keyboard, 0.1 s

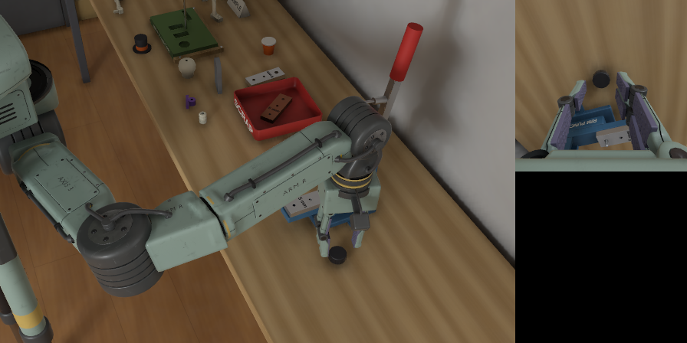R 150 870 703, 0 100 0, -99 0 -13, 45. Base. Camera 927, 1 71 70, 100 -1 0

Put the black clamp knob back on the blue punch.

-
